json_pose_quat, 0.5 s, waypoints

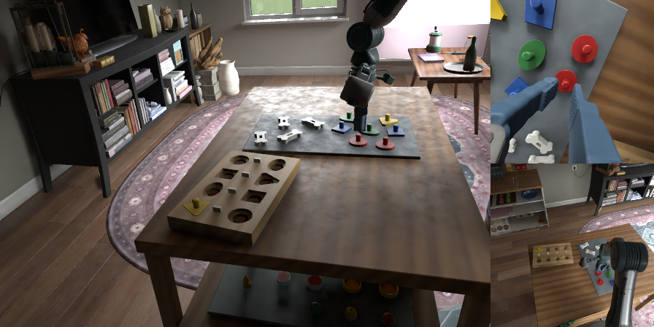R 498 -148 69, 0 7 -100, -6 100 7, 25. Base. Camera 483 920 529, 29 -83 -47, -96 -28 -8
{"arm": {"position": [0.498, -0.148, 0.069], "rotation": [0.001, -0.030, 0.999, 0.034], "gripper": 0.025}, "base": [0.000, 0.000, 0.000]}

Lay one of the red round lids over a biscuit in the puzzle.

{"arm": {"position": [0.499, -0.148, 0.032], "rotation": [0.000, -0.034, 0.999, 0.034]}}
